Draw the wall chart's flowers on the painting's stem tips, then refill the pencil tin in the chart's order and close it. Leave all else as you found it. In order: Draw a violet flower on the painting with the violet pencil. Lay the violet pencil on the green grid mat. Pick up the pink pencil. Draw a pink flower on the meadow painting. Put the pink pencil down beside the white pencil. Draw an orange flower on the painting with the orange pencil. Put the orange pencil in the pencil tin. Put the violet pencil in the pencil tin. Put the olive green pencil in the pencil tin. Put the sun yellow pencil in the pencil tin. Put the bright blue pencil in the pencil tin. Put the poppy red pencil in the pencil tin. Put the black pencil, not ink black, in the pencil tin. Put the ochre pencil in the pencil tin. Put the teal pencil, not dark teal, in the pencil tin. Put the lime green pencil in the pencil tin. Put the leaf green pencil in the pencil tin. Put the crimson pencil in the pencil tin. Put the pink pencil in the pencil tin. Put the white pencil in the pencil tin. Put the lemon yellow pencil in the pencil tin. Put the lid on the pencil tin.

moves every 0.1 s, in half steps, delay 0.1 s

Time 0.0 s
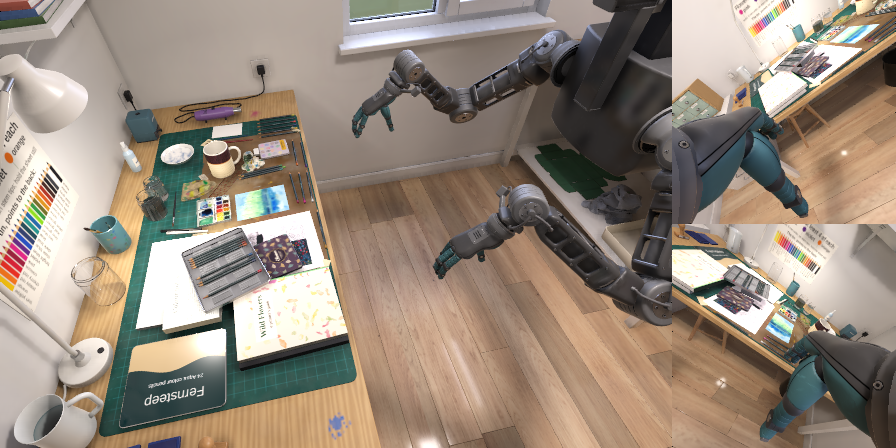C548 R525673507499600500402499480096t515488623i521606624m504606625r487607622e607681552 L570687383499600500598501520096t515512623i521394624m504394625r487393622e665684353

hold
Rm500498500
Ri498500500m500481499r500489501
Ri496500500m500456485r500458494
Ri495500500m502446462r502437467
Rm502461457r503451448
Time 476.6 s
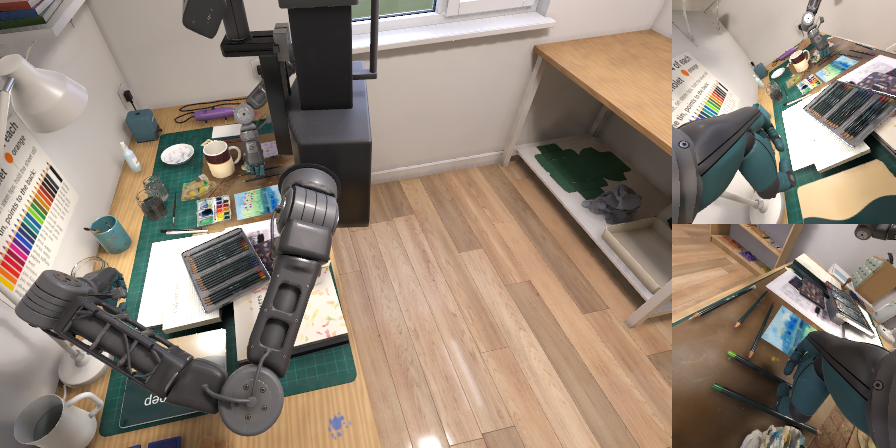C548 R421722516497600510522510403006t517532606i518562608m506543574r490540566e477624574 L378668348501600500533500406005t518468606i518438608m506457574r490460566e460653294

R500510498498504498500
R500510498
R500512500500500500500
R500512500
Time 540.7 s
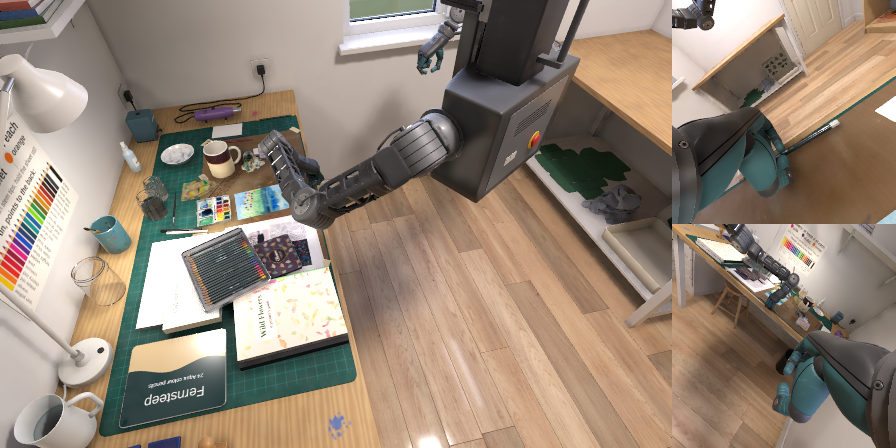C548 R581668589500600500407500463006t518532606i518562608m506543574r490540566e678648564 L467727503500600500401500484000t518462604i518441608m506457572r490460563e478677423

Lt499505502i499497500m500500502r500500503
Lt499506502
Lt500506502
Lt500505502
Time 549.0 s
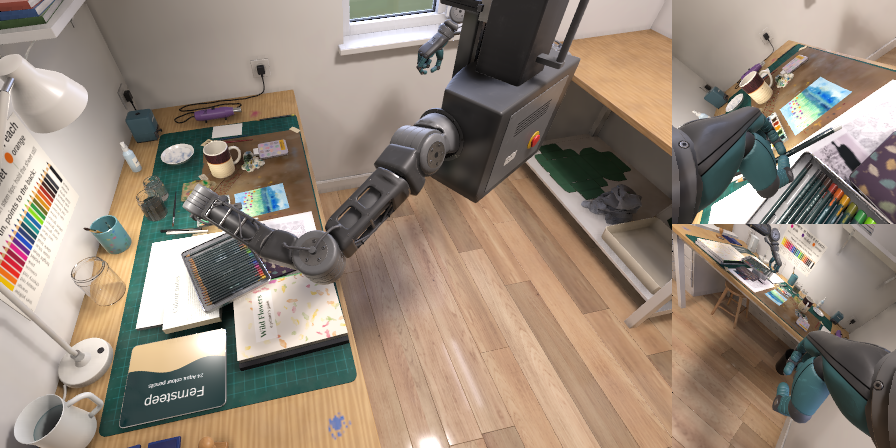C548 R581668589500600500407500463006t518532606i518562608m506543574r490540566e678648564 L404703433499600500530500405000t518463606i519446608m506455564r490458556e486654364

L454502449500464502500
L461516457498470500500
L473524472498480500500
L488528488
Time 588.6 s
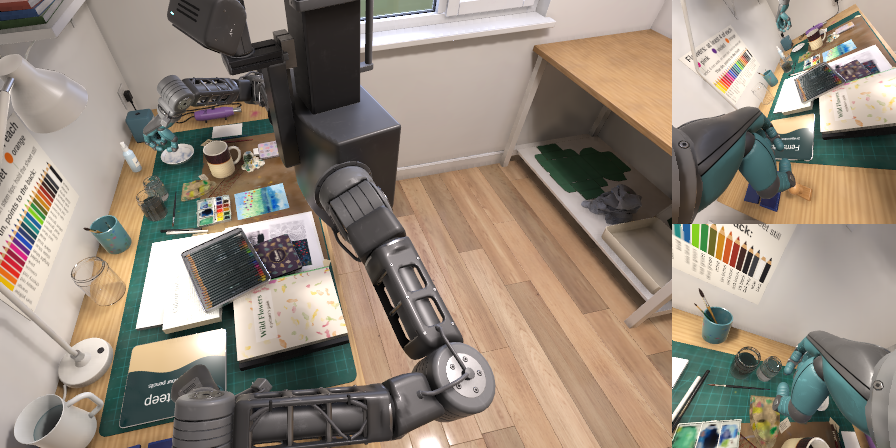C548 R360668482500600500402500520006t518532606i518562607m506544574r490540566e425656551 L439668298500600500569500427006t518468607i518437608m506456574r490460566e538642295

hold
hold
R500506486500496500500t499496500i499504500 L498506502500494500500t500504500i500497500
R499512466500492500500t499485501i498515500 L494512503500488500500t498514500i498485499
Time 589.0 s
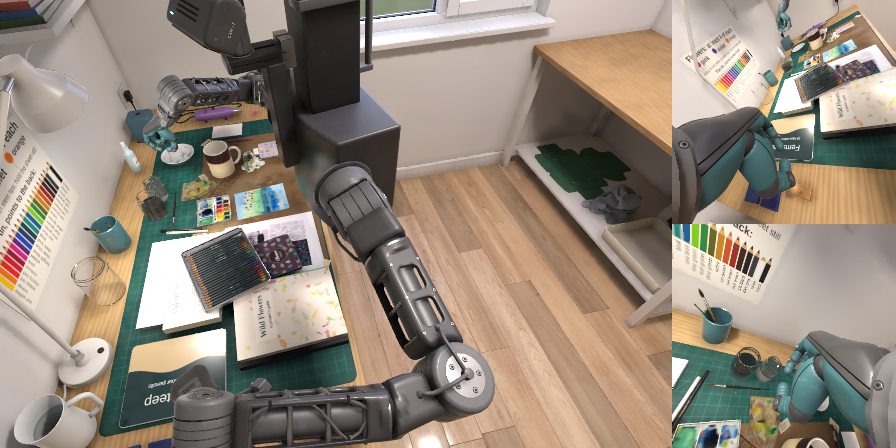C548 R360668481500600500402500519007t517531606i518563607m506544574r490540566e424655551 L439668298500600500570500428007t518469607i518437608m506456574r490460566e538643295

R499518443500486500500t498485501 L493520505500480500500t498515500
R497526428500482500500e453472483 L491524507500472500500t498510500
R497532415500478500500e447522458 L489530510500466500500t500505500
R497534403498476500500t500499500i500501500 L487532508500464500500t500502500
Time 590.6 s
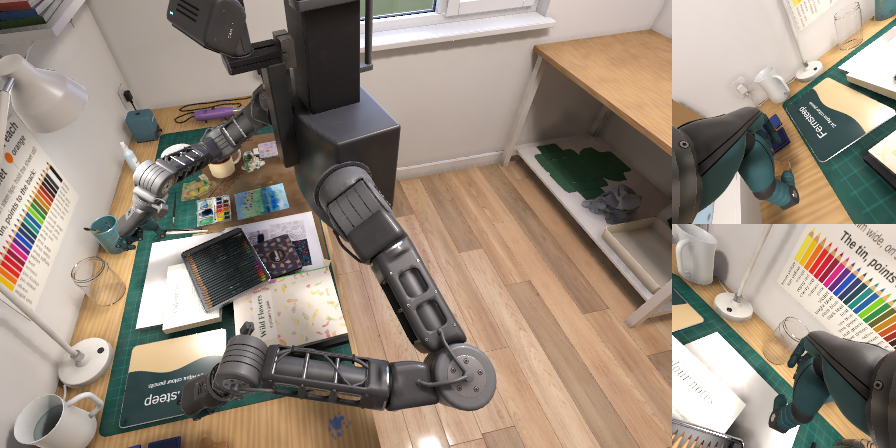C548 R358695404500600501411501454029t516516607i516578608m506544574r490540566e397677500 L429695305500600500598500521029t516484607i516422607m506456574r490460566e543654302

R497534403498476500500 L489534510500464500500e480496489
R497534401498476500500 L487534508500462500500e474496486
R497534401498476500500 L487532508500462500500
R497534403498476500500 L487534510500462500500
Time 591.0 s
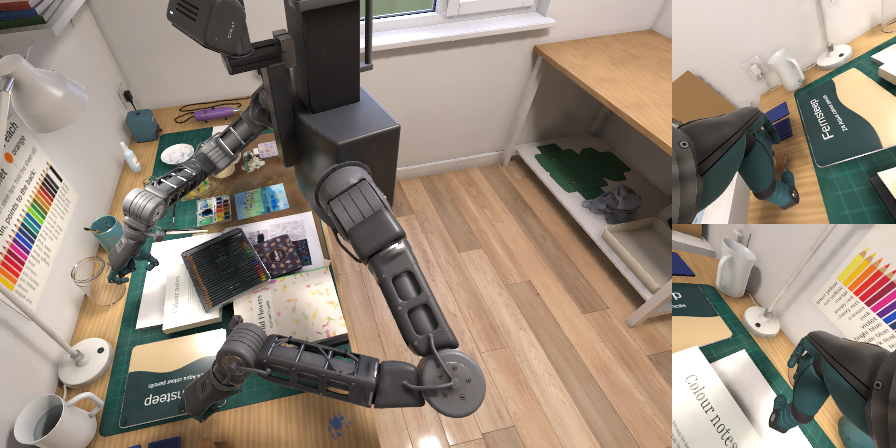C548 R357702382500600501421501439029t516516607i516578608m506544574r490540566e395678484 L427702307500600500588500547029t516484607i516422607m506456574r490460566e538655300

R497536405498476500500 L487536510500464500500
R497534403498476500500 L487536510500464500500
R497536403498476500500e500484423 L487534510500464500500
R497536405498476500500e502480423 L487534510500464500500e464560526
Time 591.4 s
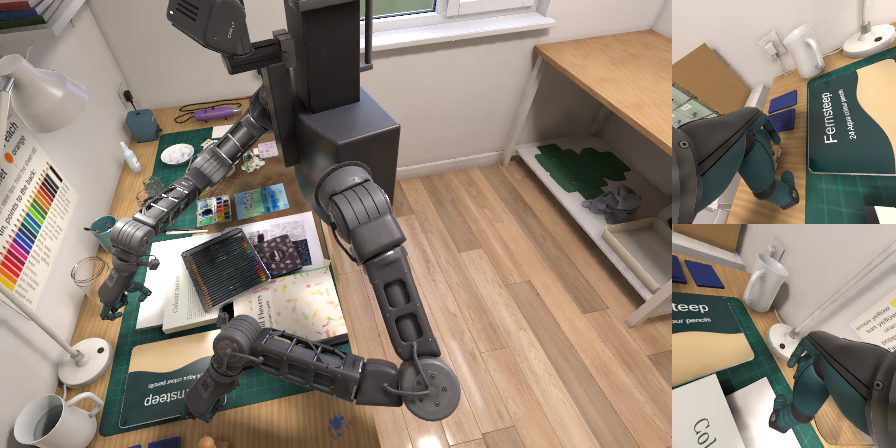C548 R357709362500600501433501426029t516516607i516578608m506544574r490540566e396676467 L424709309500600500573500569029t516484607i516422607m506456574r490460566e531668304

R495532418498480500500 L489532510500468500500e465550524
R497528432498484500500 L491528509498474500500e471542523
R499526456498488500500 L495526507498482500500e481530519
R498520476 L497522505500490500500
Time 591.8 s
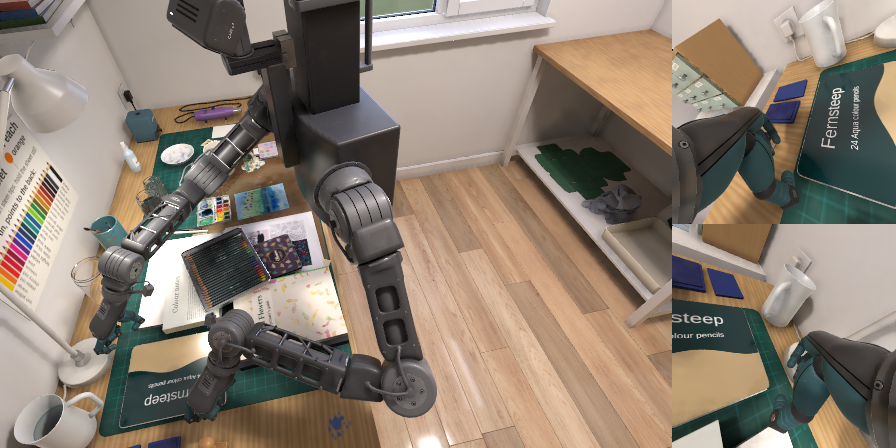C548 R356715347500600500443500418029t516516607i516578608m506544574r490540566e397672454 L422716311500600500558500582029t516484607i516422607m506456574r490460566e526677308

R499512492 L498514502
R500504498500500500500
hold
R500500500
R502502500 L502502500500498500500
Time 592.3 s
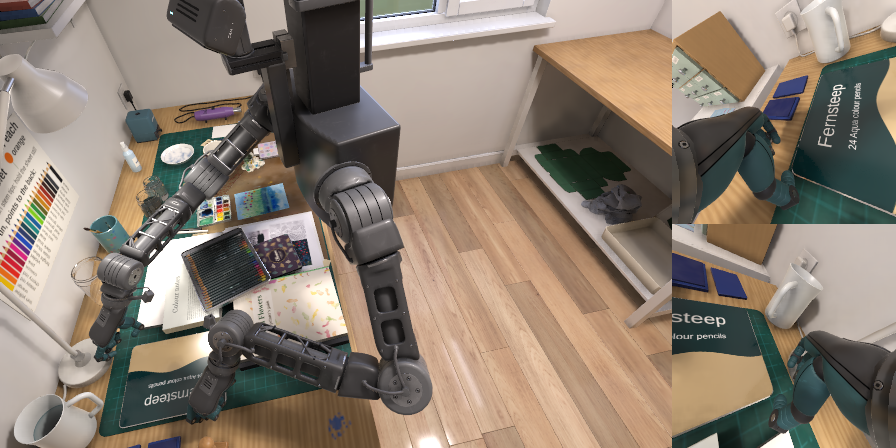C548 R356717346500600500444500417029t516516607i516578608m506544574r490540566e398672453 L422717311500600500556500583029t516484607i516422607m506456574r490460566e525678309

R502510502 L506514501
R505518503500498500500 L511530504500496498500
R507530503 L510534502
R505536503 L504530501
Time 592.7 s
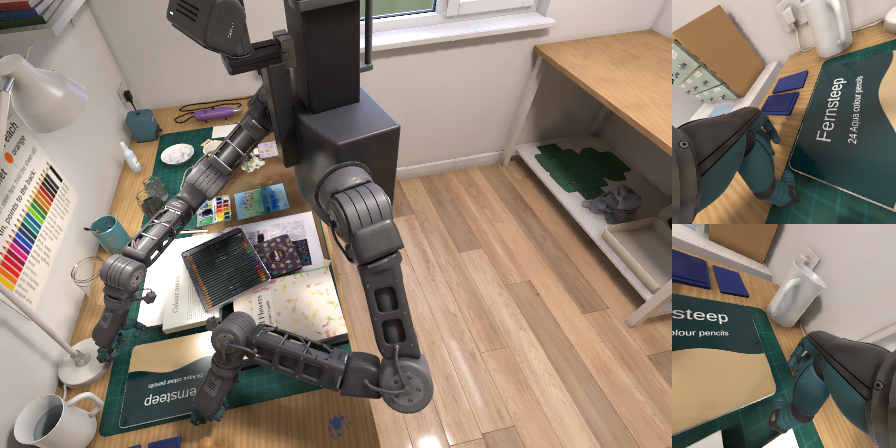C548 R357721346500600500445500417029t516516607i516578608m506544574r490540566e399674453 L424722312500600500554500584029t516484607i516422607m506456574r490460566e526679311

R502530502 L500518500
R502520500
R500510500
R500504500
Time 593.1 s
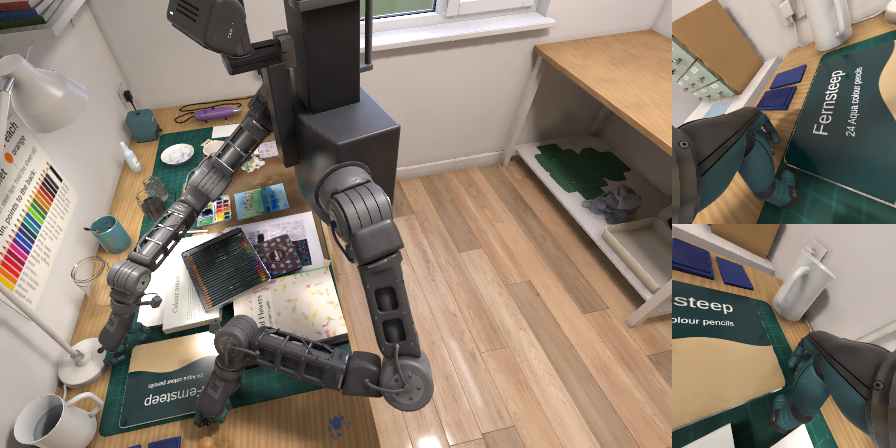C548 R357725346500600500445500417029t516516607i516578608m506544574r490540566e400675453 L424724312500600500555500584029t516484607i516422607m506456574r490460566e527680311

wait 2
L500502500
L500506500
L500508502
L500510502
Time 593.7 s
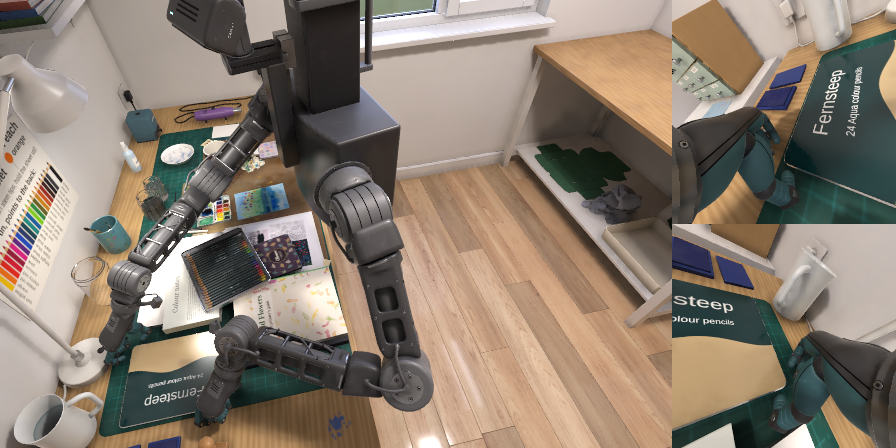C548 R357725346500600500445500417029t516516607i516578608m506544574r490540566e400675453 L424725312501600500555500584029t516484607i516422607m506456574r490460566e527680311

L500510500
L500510500
L500508500
L500500500
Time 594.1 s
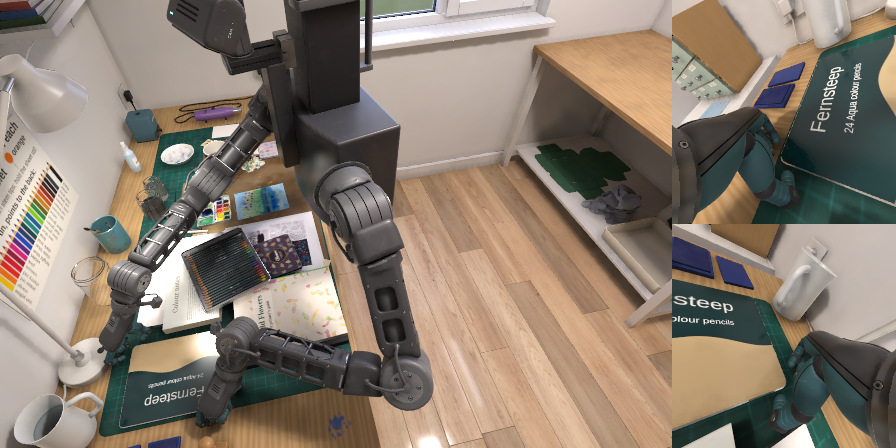C548 R357725346500600500445500417029t516516607i516578608m506544574r490540566e400675453 L423727312500600500555500584029t515484607i516422607m506456574r490460566e527681312

L502500500
hold
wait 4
R500504500
R500508500
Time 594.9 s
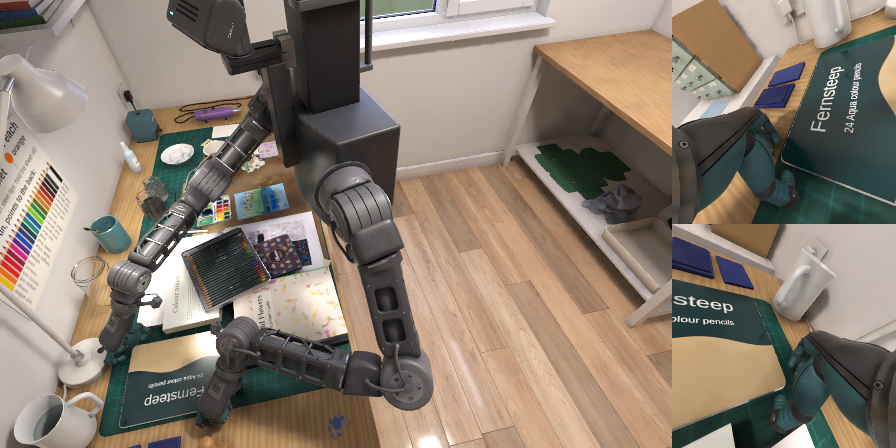C548 R357725346500600500445500417029t516516607i516578608m506544574r490540566e400675453 L424727312500600500555500584029t516484607i516422607m506456574r490460566e527680312

R500512500
R500510500
R500500500
R502500502
hold
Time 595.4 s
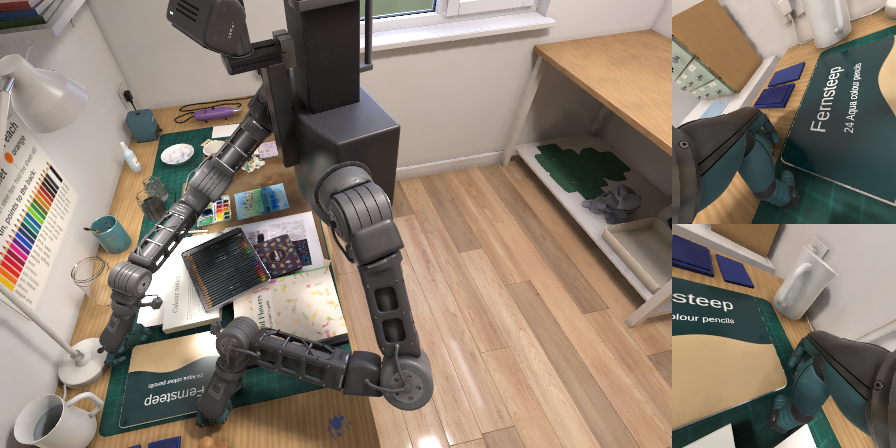C548 R357726346500600500445500417029t516516607i516577607m506544574r490540566e400675453 L424727312500600500555500584029t516484607i516422607m506456574r490460566e527680312

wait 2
Lt501500500
Rt501506499i500495500 Lt501495499i501505500
R502500498 L498500502
R506500497i501495500 L495500505t500495500i500505500
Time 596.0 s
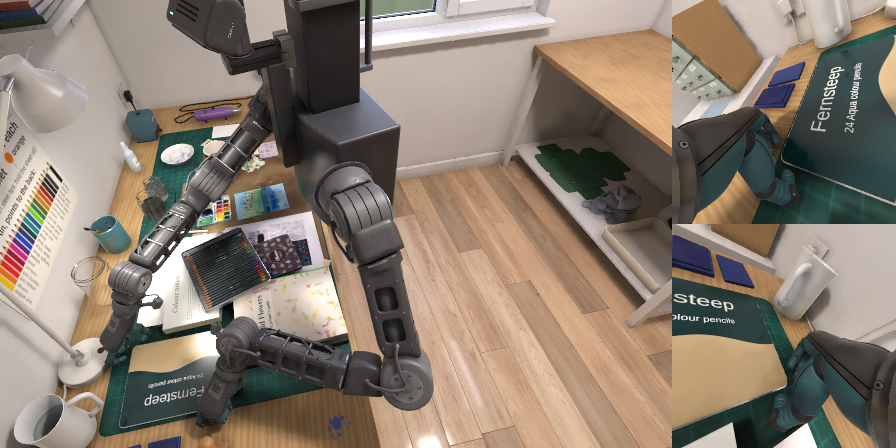C548 R358726346500600500445500417022t517521606i516573607m506544574r490540566e400675453 L423727312500600500555500584023t517480606i517427607m506456574r490460566e527681312

R507502495t500502500i500495500 L493500505i500505500
R507502495i500495500 L492502503t500498500i500500501
Rt500496500i501495500 Lt500502500i500501500
Rt500499500i500500501 Lt501500499i501503498m500500498r500500498
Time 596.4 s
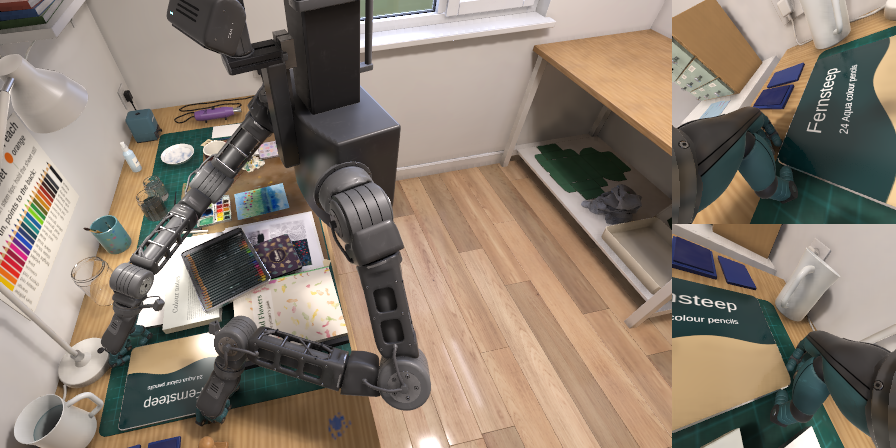C548 R359726345500600500445500417020t516521606i517569607m506544574r490540566e401675452 L422727312500600500554500584021t516478606i516427608m506456574r490460566e526682312

Rt500502499i500499499r500500499 Lt501497499i501507497m500500497r500500497
Rt500506499i500497499m500500497r500500497 Lm500500497r500500497
Rt501505499 Lt500495499i501508498m500500497r500500497
Rt501502500i500498500m500500497r500500497 Lm500500497r500500497
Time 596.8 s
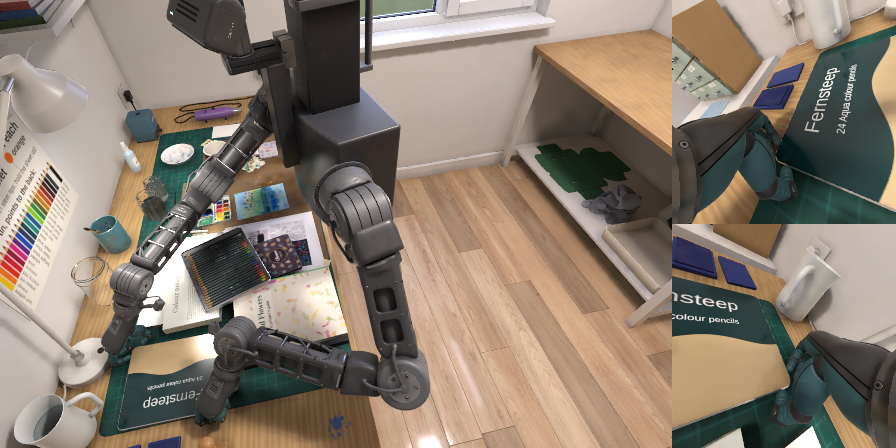C548 R359726345500600500445500417018t516523606i517568607m506544572r490540563e401675452 L422727312501600500554500584020t516478606i517428608m506456571r490460562e526682312

Rt501502500i500497500m500500497r500500497 Lt501495499m500500497r500500497
Rt501503499i501496499m500500497 Lm500500497r500500497
Rm500500497r500500497 Lm500500497r500499497
Rt501503499i501495498m500500497 Lm500500497
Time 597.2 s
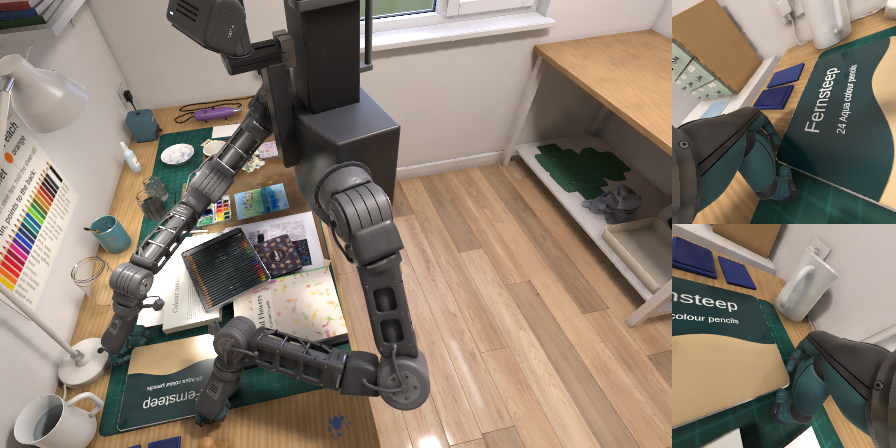C548 R359726345500600500445500417016t516524606i517568608m506544568r490540560e401675452 L422727312501600500554500584019t515477606i517428608m506456567r490459558e526682312

Rt501504499i501494498m500500497r500501497 Lm500500497r500499498
Rm500500497 Lr500499499
Rm500500497r500501498 Lm500499498r500499499
Rt502506498i501493498m500501498r500501499
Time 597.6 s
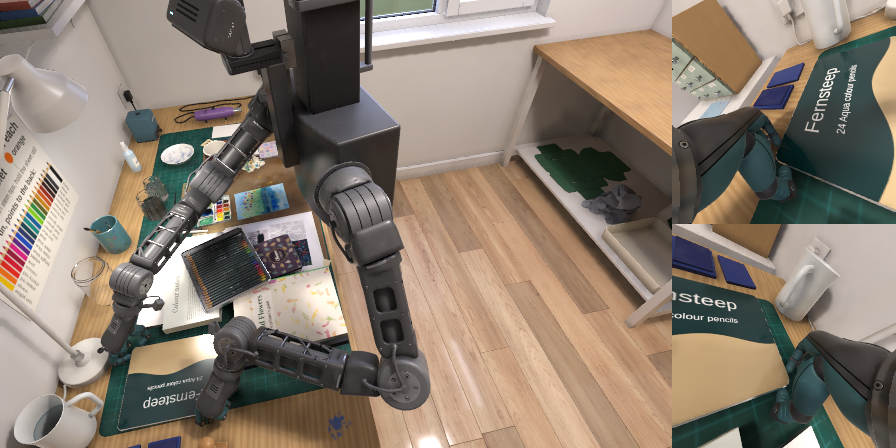C548 R358726346500600500445500417015t516525606i517566607m507544564r490542557e401675452 L422727312501600500554500584019t515477606i517428608m506456563r490458556e526681312

R504498499r500501499 L499498506
R506484499 L497484507
R508468497 L493468507
R505450495 L491450507
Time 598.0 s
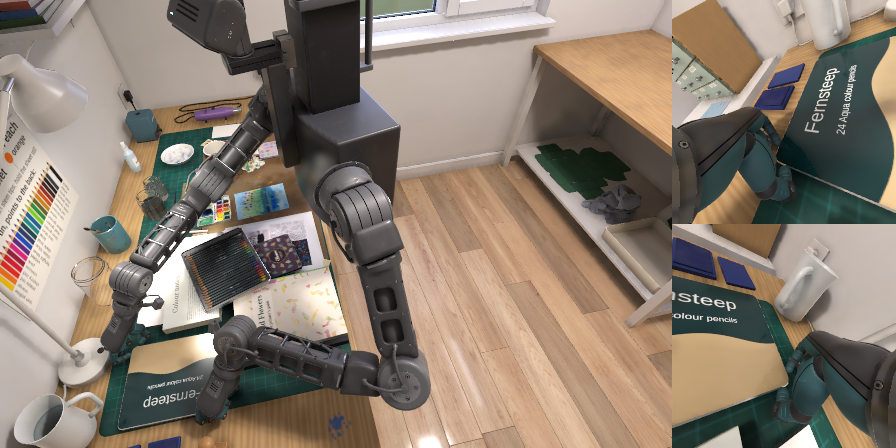C548 R358722346500600501444500417014t516526607i517566608m506545563r490542556e400675453 L422723313501600500554499584020t514477606i517429608m506455563r490458556e525681312

R507440491 L492440503
R511436490 L492436501
R511440492 L494440503
R511452492 L493452505t504495499r500499499
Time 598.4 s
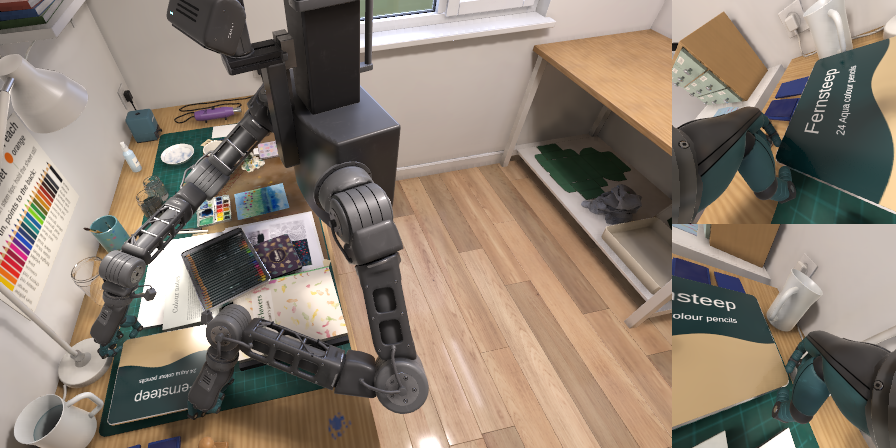C548 R358710346499600500444500417014t515526607i517566608m506545563r490542556e398672453 L422711312501600500554500584020t514477606i517429608m506455563r490458556e523680310

R511466492 L493466505
L495482505
R511492492 L495492505
hold
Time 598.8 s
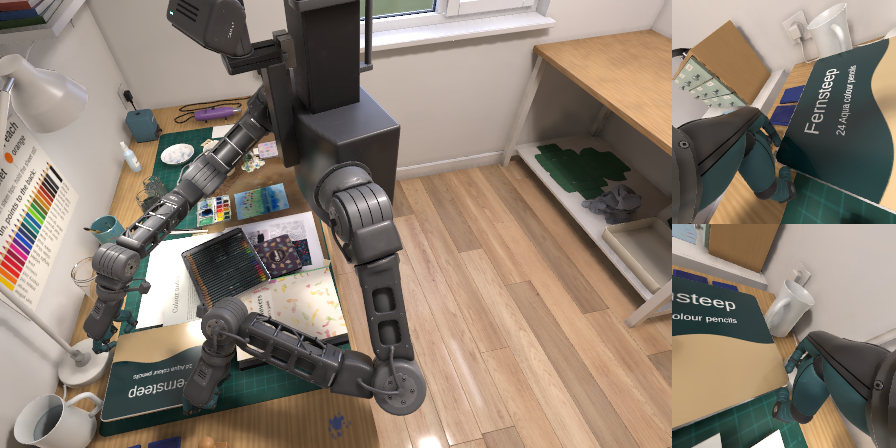C548 R358708346500600500444500417014t515526607i517566608m506545563r490542556e397671453 L422708313501600500554499584020t514478607i517429608m506455563r490457555e522679309

hold
B499500499
B495501492
B488502480
B479504466
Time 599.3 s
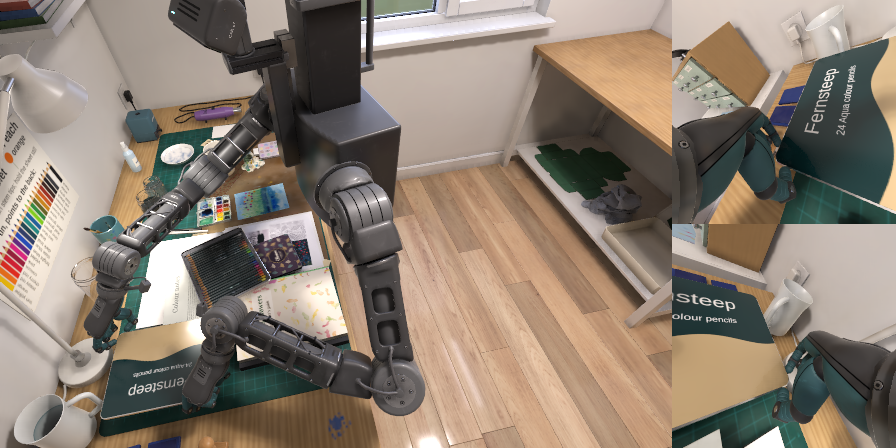C548 R358707350499600500442500419014t515526607i517566608m506545563r490542556e399671456 L421708315501600500556500583020t514478607i517429608m506455563r490457555e521679309

B470506454
Lt505495498 B462506443
B456505434
B452504428
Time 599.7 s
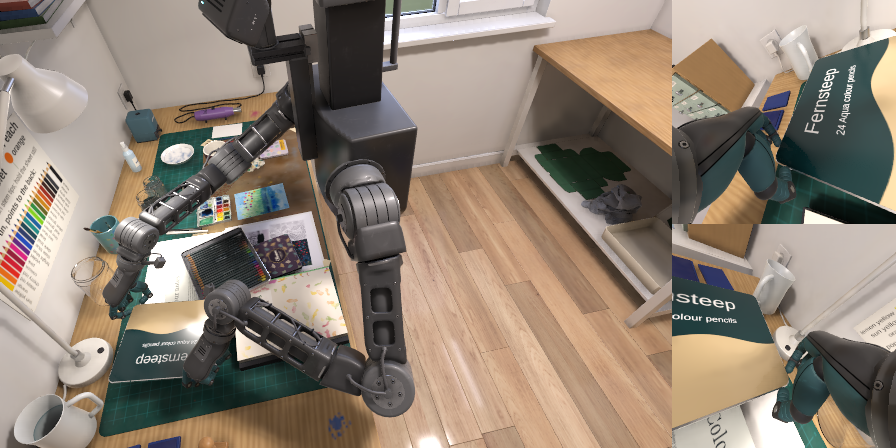C548 R362707375500600501430500429014t515526607i517566608m506545563r490542556e420671474 L419708331501600500569499573020t514478607i517429608m506455563r490457555e516679309

B449502424
B447499422
R511498490 B448495423
Rt504506498r500501499 B452493427
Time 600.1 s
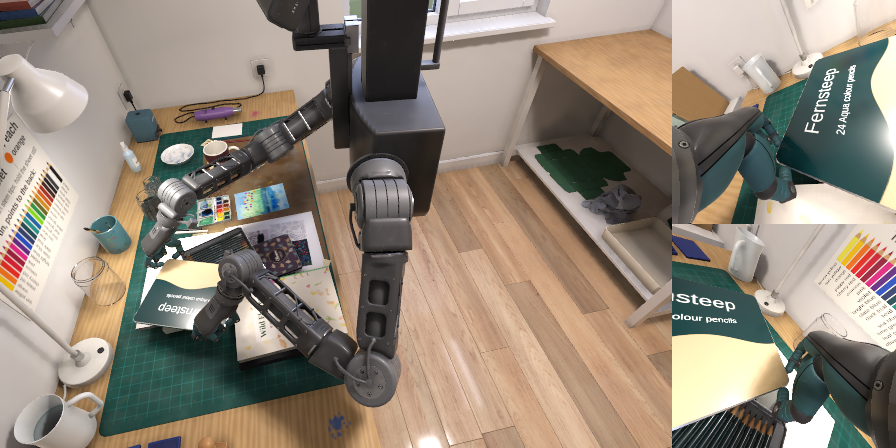C548 R376708419500600501414500449014t515526607i517566608m506545563r490543556e452671497 L420708362501600500585499553020t515478607i517429608m506455563r490457555e510679315

B457492433
B463490442
B470490452
B478493464
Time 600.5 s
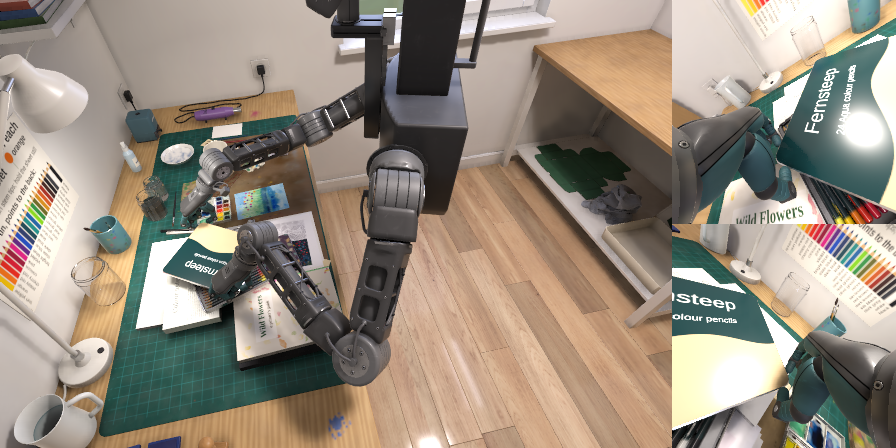C548 R389708446500600501407500462014t515527607i517566608m506545563r490543555e481671513 L424708382501600499592499540020t515478607i517430608m506455563r490457555e505679324

B487495477
hold
hold
hold
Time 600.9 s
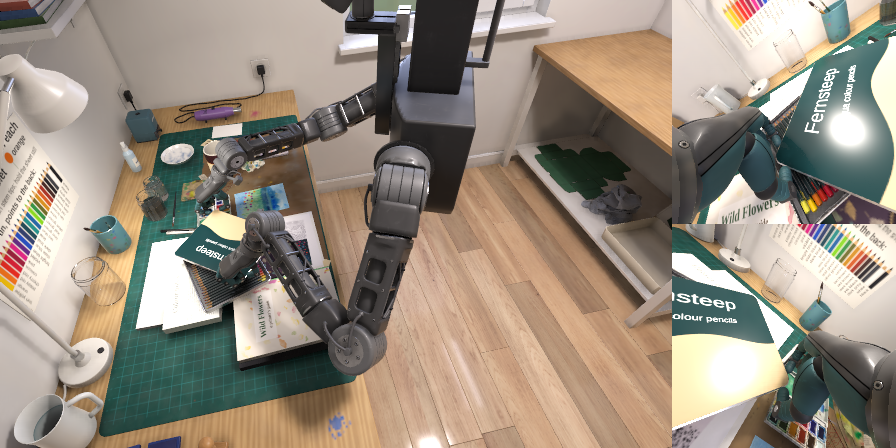C548 R393707453500600501406500466014t515527607i517566608m506545563r490543555e487671516 L425708388501600499593500536020t515478607i517430608m506455563r490457555e504679326

hold
hold
hold
hold
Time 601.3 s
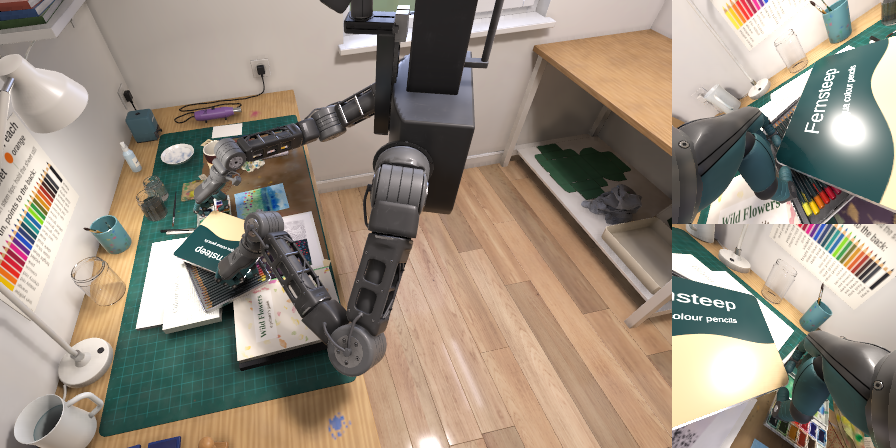C548 R393708452500600501406500466014t515527607i517566608m506545563r490543555e487671516 L425708387501600500593499536020t515478607i517430608m506455563r490457555e504679326

hold
R506498485498502500500 L488496500500506500500
R508498485498508500500 L479496495500510500500
R511496482500514500500 L470496489500514502500
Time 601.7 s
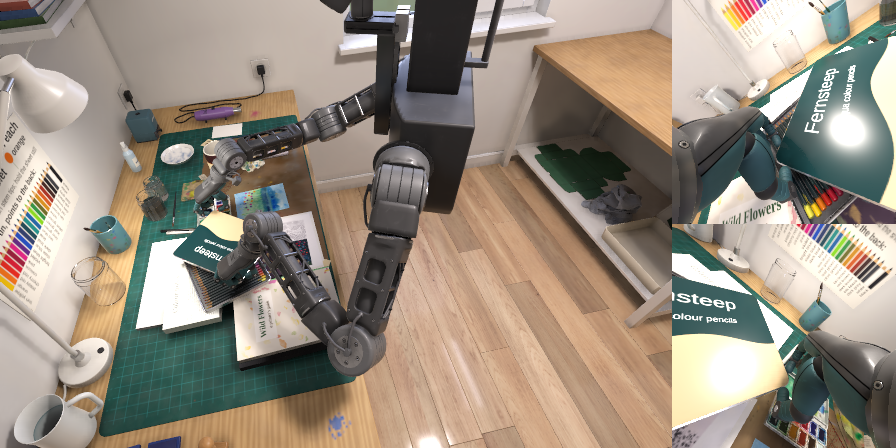C548 R393708452500600500405500470014t515527607i517566608m506545563r490543555e487671516 L422708386501600499595499532020t515478607i517430608m506455563r490457555e503678325

R511496480500516500500 L463498483502518502500
R513496480500518500500 L459498482502520500500
R513496480500518500500 L459498484502520500500
R513496480500518500500 L457496484500522502500
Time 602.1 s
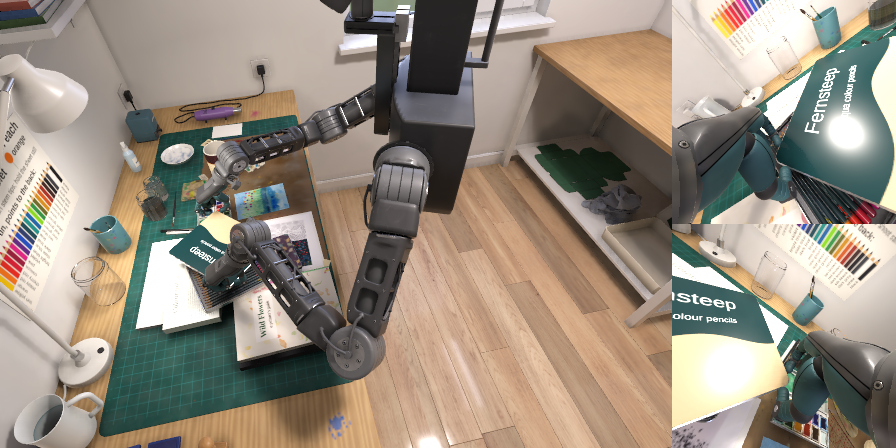C548 R395707451500600501401500484014t515527607i517566608m506545563r490543555e488672514 L414708381501600500598499519020t515478607i517430608m506455563r490457555e503674322

R513500478498518500500 L461498486500520502500
R511500478498514500500 L468496491500516502500
R507496483500508500500 L477498497502512500500
R506496485500504500500
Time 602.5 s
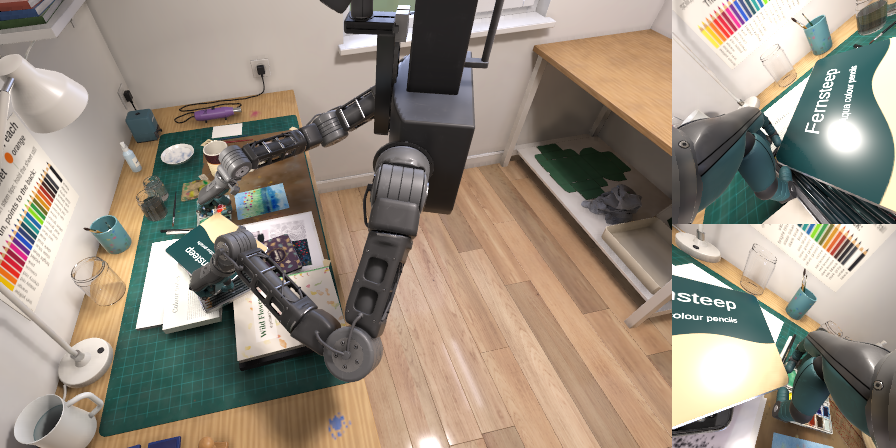C548 R396707449500600501400500493014t516527607i517566608m506545563r490543555e488673512 L409707378501600499600499509020t515478607i517430608m506455563r490457555e501671320

L495500507
hold
hold
R504498485498502500500 L490498504500506502500
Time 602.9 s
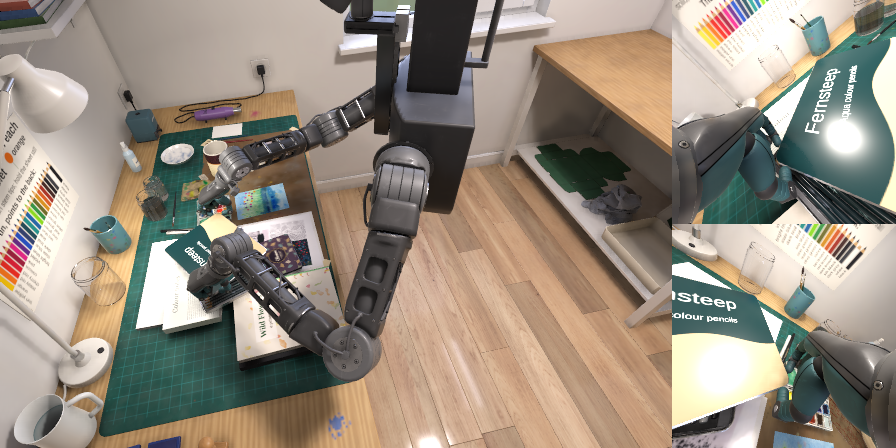C548 R396707449500600501400500494014t515527607i517566608m506545563r490543555e488673512 L408708378501600500600499508020t515478607i517430608m506455563r490457555e501671320

R507498481498508500500 L482496499500510502500
R512496476500514500500e492492489 L471496494500514500500
R512494474500516500500e487482494 L465496493500518500500
R510492476500518500500e485478492 L461500494502520502500
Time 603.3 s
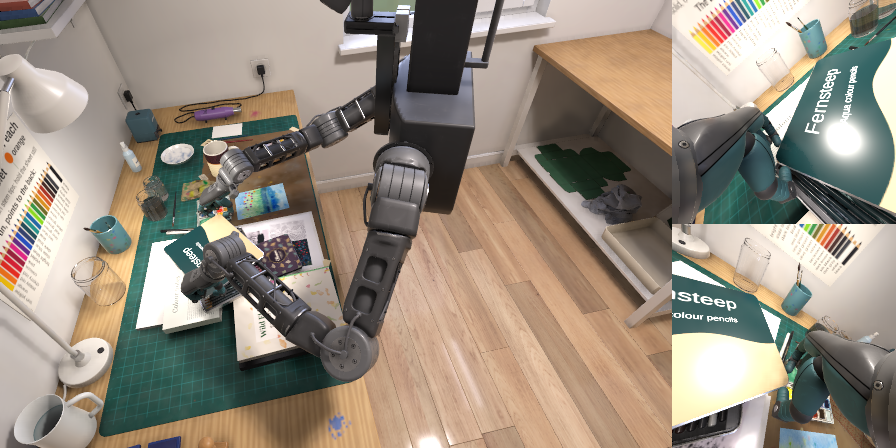C548 R398707447500600501400500505014t515527607i517566608m506545563r490543555e487672511 L402707375501600499600499497020t514477607i517430608m506455563r490457555e499670320

R510498474498518500500e484476490 L457500495502522502500
R512498472498518500500e484476488 L459500494502522500500
R512494472500518500500e483476484 L461494496500520500500
R508492474500514500500e485478484 L470498501500516502500
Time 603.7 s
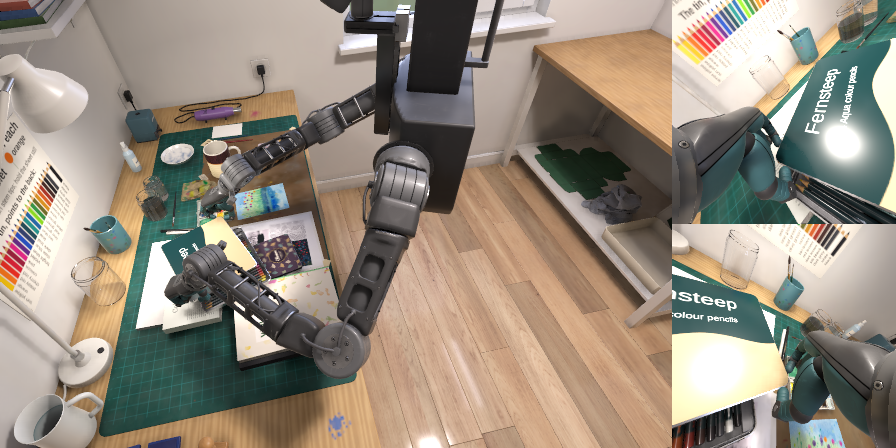C548 R400707444500600501402500519014t516527607i517566608m506545563r490543555e484668510 L393707372500600499599499483020t514478607i517430608m506455563r490457555e495668321

R505496479498508500500e490484487 L482500503502510502500
R505498483498504500500e495490491 L493500507502506500500
hold
L500500510
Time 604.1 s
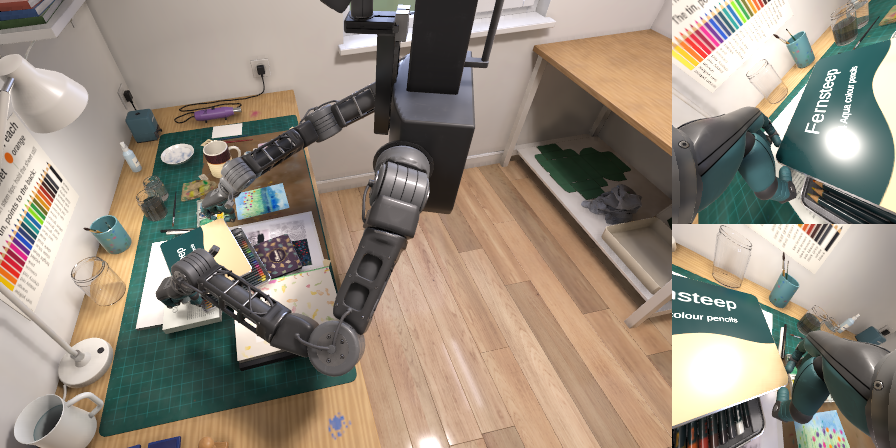C548 R401707443500600501402500522014t516527607i517566608m506545563r490543555e483666509 L392707371501600499598499480020t514478607i517430608m506455563r490457555e494668322

hold
R502496488500498498500 L504502510
R514502488498498490500 L515506508499500492500
R528512485495500483500 L527512504498502484500
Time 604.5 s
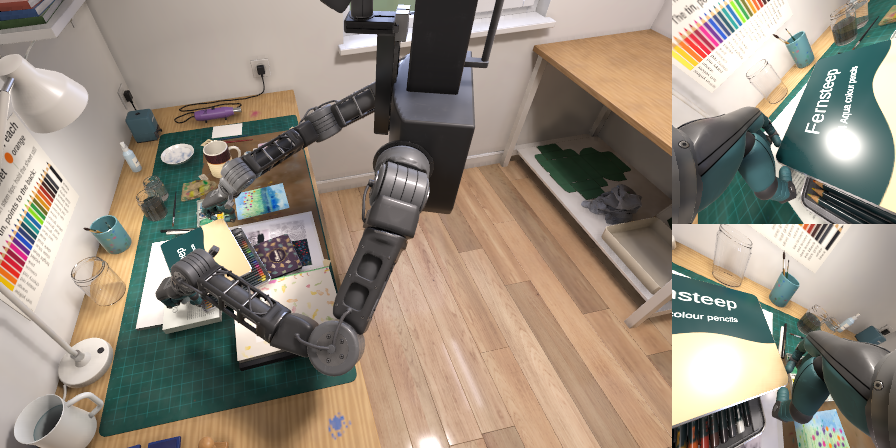C548 R402708443503600501403503522014t516527607i517566608m506545563r490543555e483666509 L393708371503600499598497480020t515477607i517430608m506455563r490457555e494668322

R538516484496500486500 L535518503500502486500
R540516486t505506497 L539522502
R538514486 L539520502
R532510485500500500500 L531512503500502500500
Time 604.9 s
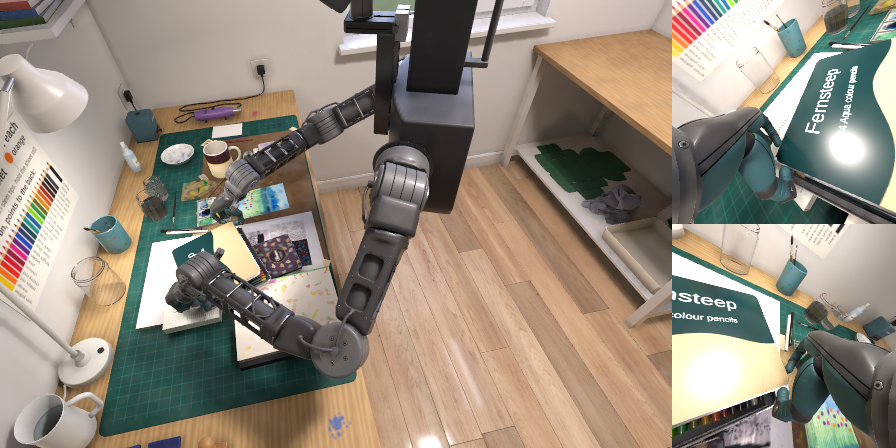C548 R410711442509600499403509522014t516527607i517566608m506545563r490543555e485669510 L400712370509600498597491479020t515477606i517430608m506455563r490457555e497666319

R522504486 L519504505
R512500488 L513500504
R510498488 L511500506
R511498490 L511500506
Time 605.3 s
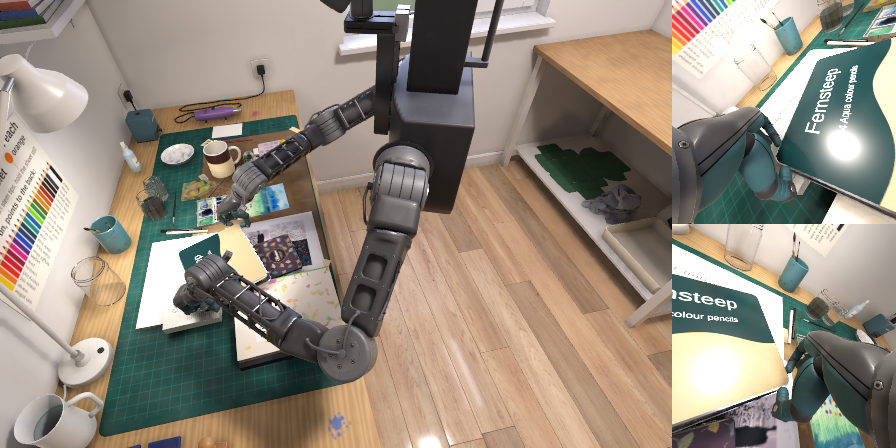C548 R413712441509600499403509523014t516527607i517566608m506545563r490543555e486671511 L403713369509600498597491479020t515477606i517430608m506455563r490457555e500665317

R511498490 L511500504
R508498489 L511500504
R506496489
L505498507
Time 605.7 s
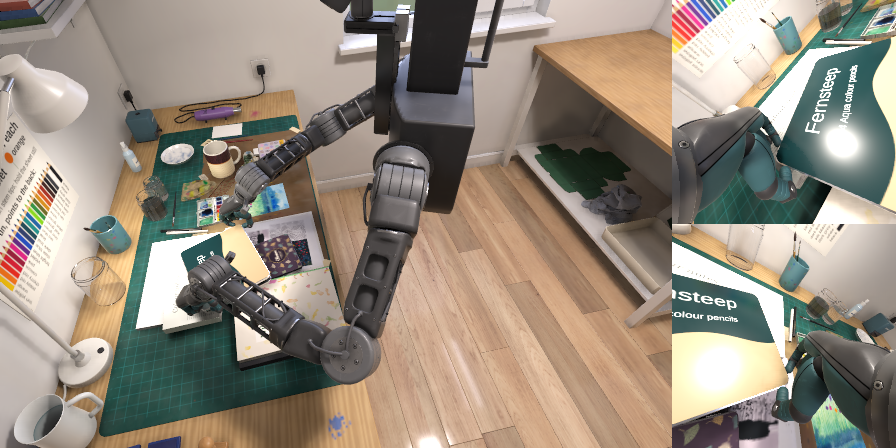C548 R415712441509600499403509523014t516527607i517566608m506545563r490543555e487671511 L404713369509600498597491479020t515477606i517430608m506455563r490457555e501664316

R503498491500500502500 L503502508502500502500
R503504491499500504500 L503504508501500504500
R505506491499500506500 L505506507501500506500
R501504492501498506500 L505506507501500506500
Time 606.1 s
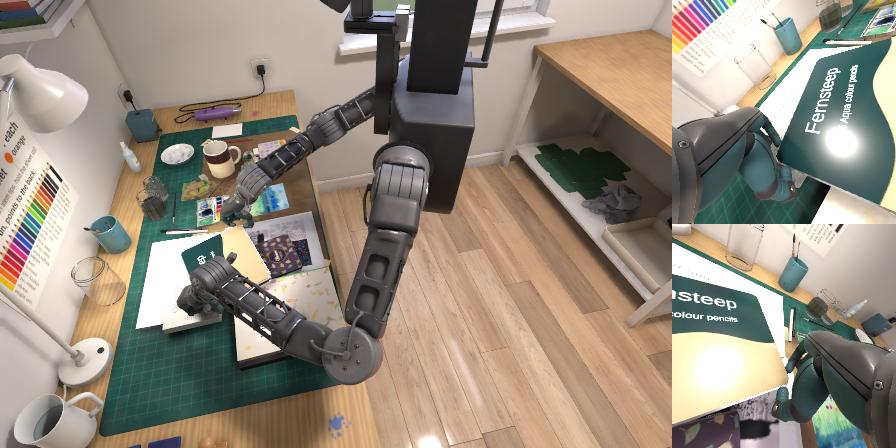C548 R415713441506600500403506523013t516527607i517566608m506545563r490543555e487672512 L405713369506600498597493479020t515477606i517430608m506455563r490457555e502664315

R500504490501498506500 L503506506501500506500
R500506490499500506500 L503506506501500506500
R503504491499500506500 L503508508503500508500
R503504491499500506500 L503508508
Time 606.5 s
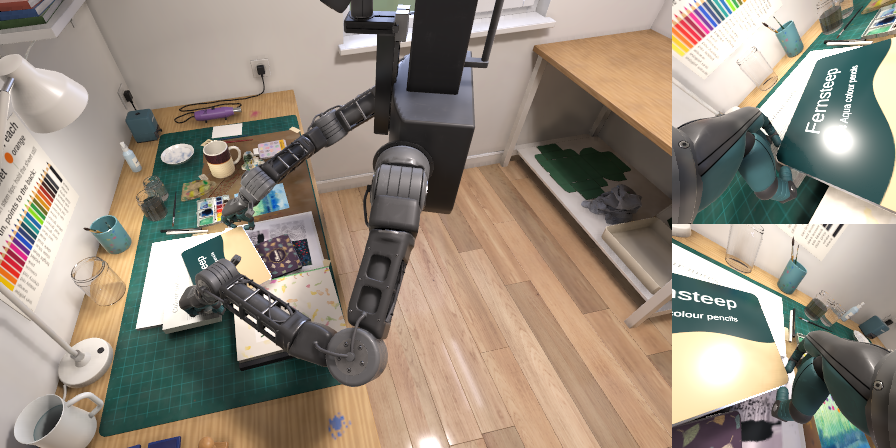C548 R415715441502600500403502523013t516527607i517566608m506545563r490543555e488673513 L405715369502600499598498479020t515477606i517430608m506455563r490457555e504664315

L501502508501502504500
hold
hold
hold
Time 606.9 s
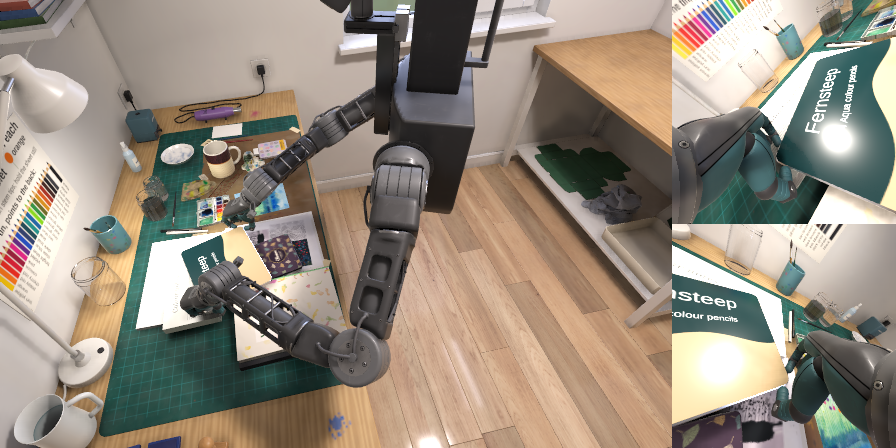C548 R415715441500600500403500523013t516527607i517566608m506545563r490543555e488674513 L404715369500600499598499478020t515477606i517430608m506455563r490457555e505664315

hold
hold
Rt503503499i501496499 L503502508t503497499i500503499
Rt501501500i500499500 Lt501499500i500501500
Rt500498500i500502500 Lt500502500i500499500
